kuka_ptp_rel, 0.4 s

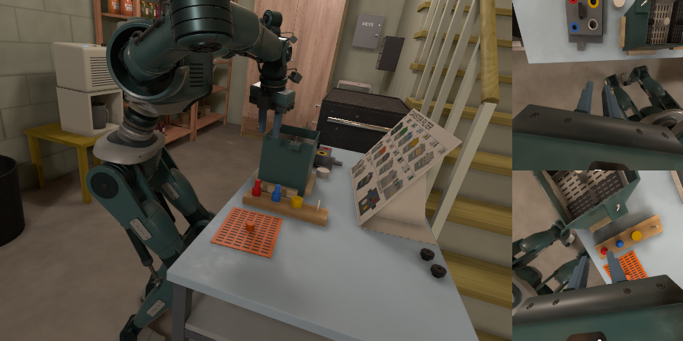R joints 121 53 -112 128 -73 69 12, 357 -146 215, 6 21 -97, 86 -51 -6, 33. L joints 112 77 -80 122 -69 101 20, 351 299 315, 15 -15 -98, -50 -87 6, 18. Torso joints 342. Base. Camera 333 -948 433, 0 92 -39, 99 5 13

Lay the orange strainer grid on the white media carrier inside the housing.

R: PTP_REL {A1 0.91, A2 9.28, A3 -8.73, A4 0.95, A5 -6.76, A6 7.91, A7 -0.58}
L: PTP_REL {A1 0.05, A2 -0.06, A3 0.03, A4 -0.07, A5 0.05, A6 0.07, A7 0.02}
